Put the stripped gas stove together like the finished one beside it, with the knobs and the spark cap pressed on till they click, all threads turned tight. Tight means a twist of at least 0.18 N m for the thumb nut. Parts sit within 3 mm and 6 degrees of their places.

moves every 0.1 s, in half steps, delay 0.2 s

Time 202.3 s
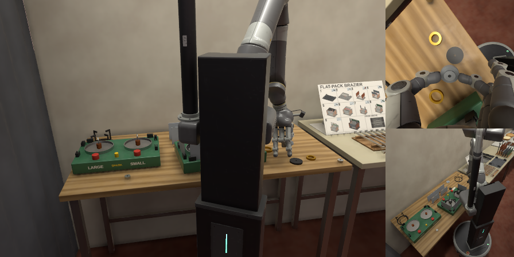C521 R610640559529596497446513417035t500470658i530595676m500528660r470607671e579477544

R479430494490508508500e489462430
R464430500487506513500
R449432507488506519500
R426442525491508522500
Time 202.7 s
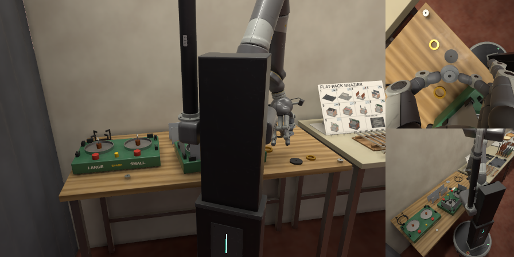C521 R608626558528595488438508422035t500469658i530594677m500528660r470607671e576469531

R404454546493512523500
R387466560498514524500
R381476566505516526500
R384484557507520521500
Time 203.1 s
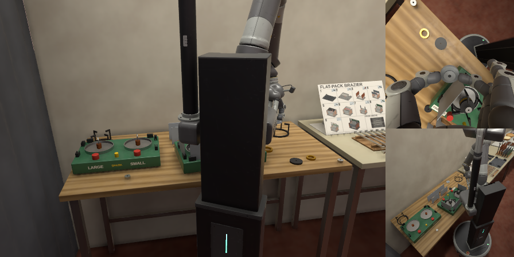C521 R592613563513597480433493426035t500469658i530594677m500528660r470607671e571464523

R392488543507522514500
R397490531509526508500
R402490521511530501500
R400492511511534496500
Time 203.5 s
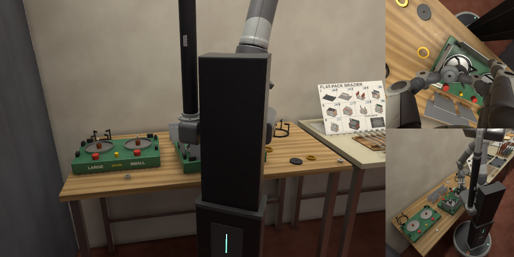C521 R564609576495599484423486438035t500469658i530594677m500528660r470607671e567464525

R400492505513538494500
R401494502512540492500
R401494500510540492500
R400496505509536495500
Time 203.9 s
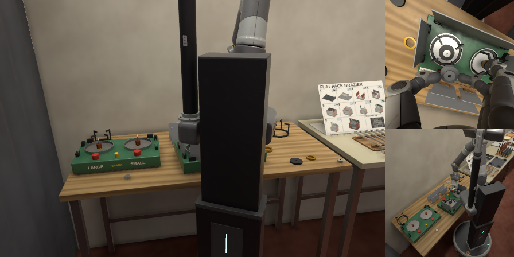C521 R542607579497600493409495460035t500469658i530594677m500528660r470607671e555461522

R403496508508530497500
R403498512504524501500
R402498510501520502500
R403498508501518502500
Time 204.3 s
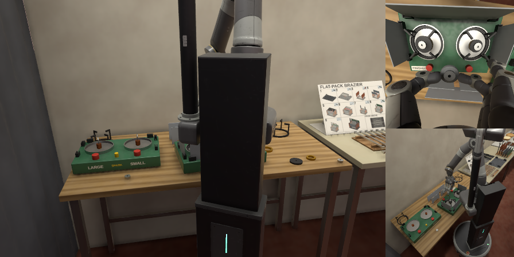C521 R523606580501600499402501482035t500470658i530594677m500527660r470607671e548460523

R403498506500518500500
R401498500500516500500
R402500498501514502500
R403500495501514502500
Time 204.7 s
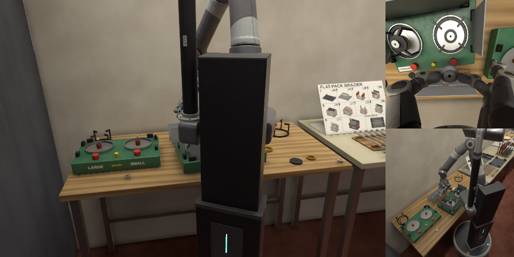C521 R498606582501600500400501499035t500470658i530594677m500527660r470607671e540464532

R403502493501514502500
R402504491501514502500
R404504491501514502500
R403504489501512502500
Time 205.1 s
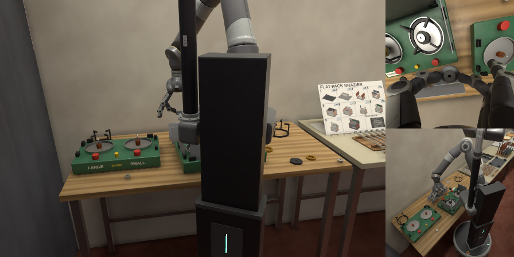C521 R479606581501600500400501509035t500470658i530594677m500527660r470607671e533467537

R404506491501510502500
R403508493501510502500
R404512497500508500500
R404516499500506500500
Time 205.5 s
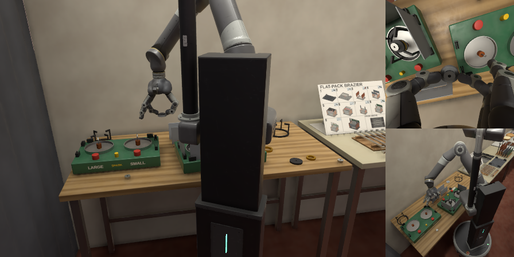C521 R458607579500600500402500518035t500470658i530594677m500527660r470607671e521472543

R406520503501506502500
R417540503501506502500
R434560504501504502500
R461566503
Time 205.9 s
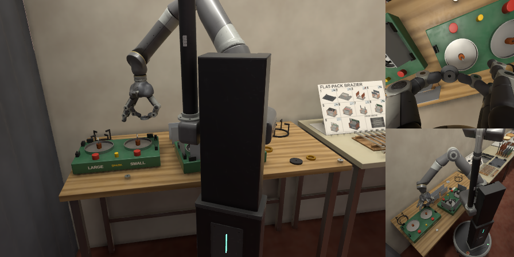C521 R436611579501600500403501524035t500470658i530594677m500527660r470607671e508481548

R487556500
R504540501
R504526501
R502514499501502502500
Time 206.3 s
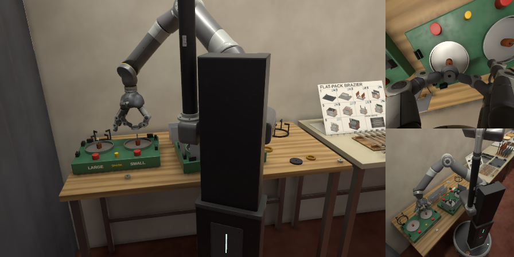C521 R426624579501600499404501526035t500470658i530594677m500527660r470607671e497492553

hold
hold
hold
hold
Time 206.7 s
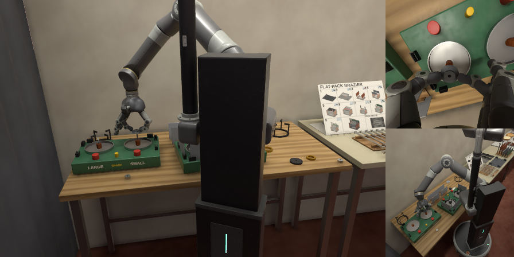C521 R427628579500600500404500527035t500470658i530594677m500527660r470607671e497493554

R500502500
R502506499
R503510501
R500514500
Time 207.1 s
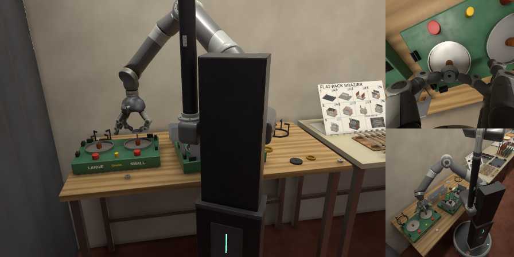C521 R427628579500600500404500527035t500470658i530594677m500527660r470607671e497493554

R500520500
R502524499
R502524499
R500524500
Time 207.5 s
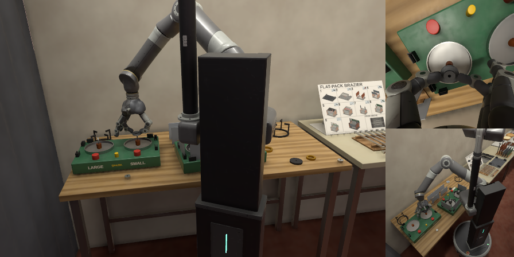C521 R427632579500600500404500527033t500470658i530594677m500526660r470607671e495496555

R500522500
R500520500
R500514500
R502510499
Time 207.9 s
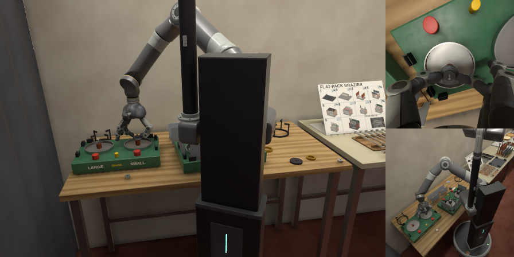C521 R427637579500600500404500527033t500470658i530594677m500526660r470607671e494498556

hold
hold
hold
Rt500507497m500490496
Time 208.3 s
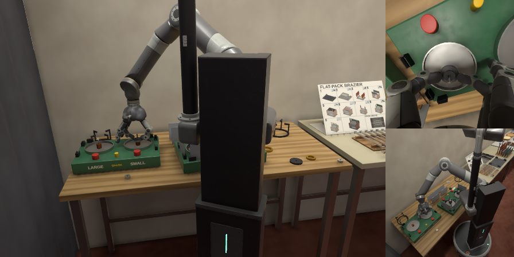C521 R427639580500600500404500527033t500470658i530594677m500526660r470607671e493500557

R500500500500498500500t500503499m500496499r500501500
Rt500499500m500501500
R500498500t500498500m500502500
R500488500t500496500m500504500
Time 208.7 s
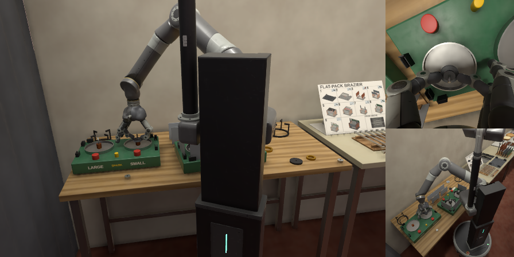C521 R427639580500600500404500526033t500470658i530594677m500526660r470607671e493500557

R500476500i500509496m500504500r500505497
R504458499500502500500i500517491r500511492
R512444498i500517490r500512491
R544442498500504500500i500516490r500511491
